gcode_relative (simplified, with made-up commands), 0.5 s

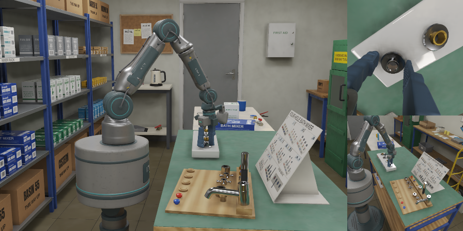R 468 186 60, 7 6 -100, 74 67 9, 61. Base. Camera 395 -1672 528, -6 98 -17, 100 6 0

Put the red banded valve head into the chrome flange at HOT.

G91 G1 X21.5 Y-60.3 Z40.9 A0.3 B-0.5 C7.4 S31.6
